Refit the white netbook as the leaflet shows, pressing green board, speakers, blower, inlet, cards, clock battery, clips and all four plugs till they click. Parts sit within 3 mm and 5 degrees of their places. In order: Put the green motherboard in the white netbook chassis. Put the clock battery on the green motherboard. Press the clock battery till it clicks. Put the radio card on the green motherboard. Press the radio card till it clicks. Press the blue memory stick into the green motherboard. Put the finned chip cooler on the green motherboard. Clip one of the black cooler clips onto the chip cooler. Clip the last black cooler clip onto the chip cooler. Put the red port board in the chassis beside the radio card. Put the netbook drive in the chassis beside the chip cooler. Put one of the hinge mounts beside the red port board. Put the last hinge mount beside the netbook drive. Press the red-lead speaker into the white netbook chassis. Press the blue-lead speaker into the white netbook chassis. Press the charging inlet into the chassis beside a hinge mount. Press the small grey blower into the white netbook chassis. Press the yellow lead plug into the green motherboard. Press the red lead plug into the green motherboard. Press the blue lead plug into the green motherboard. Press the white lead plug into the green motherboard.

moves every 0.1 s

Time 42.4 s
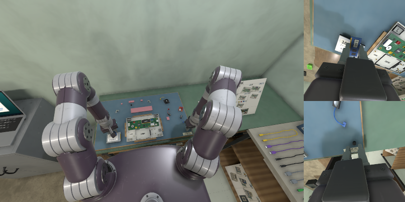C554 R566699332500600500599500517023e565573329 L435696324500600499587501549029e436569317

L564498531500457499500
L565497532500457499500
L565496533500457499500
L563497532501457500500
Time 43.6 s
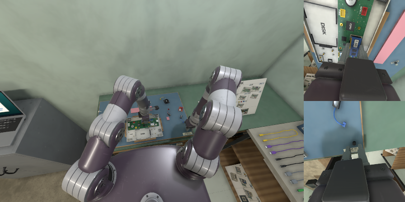C554 R566700332500600500599500517023e565573328 L486702348500600499483501599029e476581323

hold
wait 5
L499500499
L499502499
L500503498
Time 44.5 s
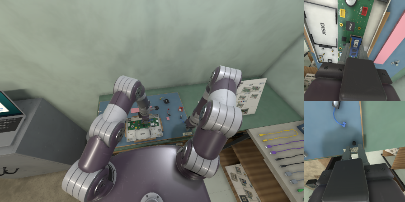C554 R566700332500600500599500517023e565573329 L486703348500600499484501599029e476581324

L500503498501500500500
L499502499
L499501499
hold
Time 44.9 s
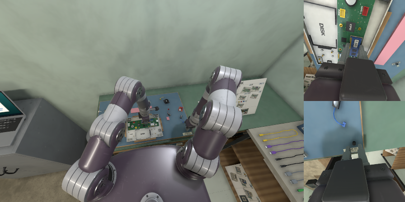C554 R566700332500600500599500517023e565573329 L486704348500600500484500599029e476582324

hold
L499503499
L499505499
L499507499
L499510499
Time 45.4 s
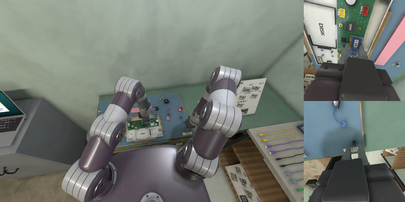C554 R566700332500600500599500517023e565573329 L486705349500600500484500599029e476583325

hold
hold
hold
L499505498
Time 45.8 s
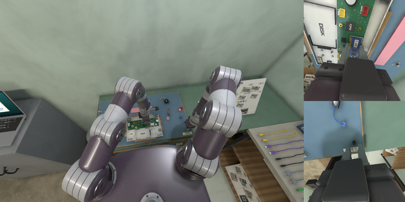C554 R566700333500600500599500517023e565573330 L486704349500600500484500599029e476583325

L499501498
hold
L499500498500500500510
L499500498500500500505
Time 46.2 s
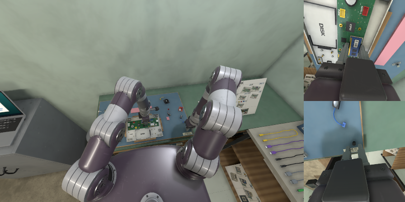C554 R566699332500600500599500517023e564573329 L486704348500600499484501599035e476583324

hold
L500500499500500500497
hold
L500499499501500500509
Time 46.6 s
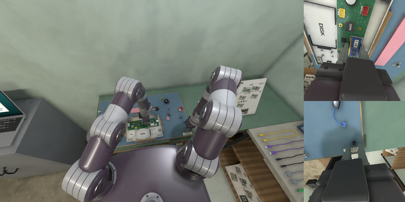C554 R566699332500600500599500517023e565573328 L486705348500600499483501599034e476583324

L499499499
hold
hold
hold
hold
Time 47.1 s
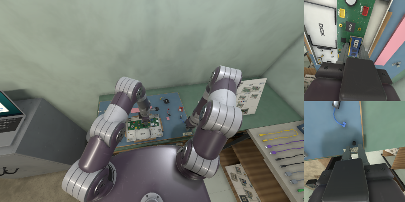C554 R566700332500600500599500517023e565573328 L486705348500600500483500599034e476583324

L499495499
L498489499
L492482499
L490483500500501500500
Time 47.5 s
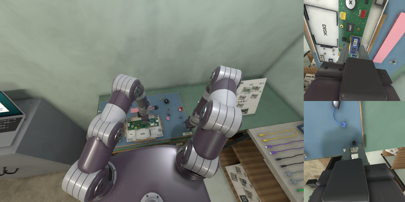C554 R566700332500600500599500517023e564573328 L484699348500600500484500599033e475579323

L494491500
hold
hold
L498496499
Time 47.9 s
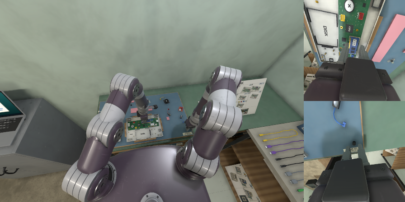C554 R566700332500600500599500517023e565573329 L484698348500600500484500599033e474577322

L492494500500501500509
L474493501500503500500
L455494502500505500500
L440497503500506500500
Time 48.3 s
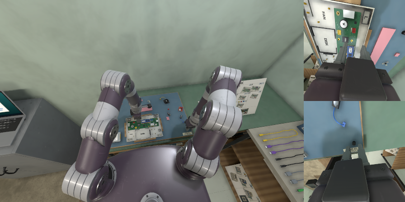C554 R566700332500600500599500517023e564573329 L470696350500600500490500599042e466574324

L433499503500507500500
L430499504500508500500
L430499504500508501500
L429499503500508501500
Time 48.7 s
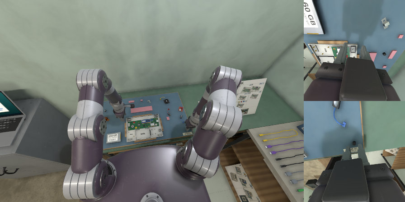C554 R566700332500600500599500517023e565573328 L441696351501600500501500600042e445573325

L429500503500508501500
L432501503500507501500
L437501503500507501500
L450504502500506502500
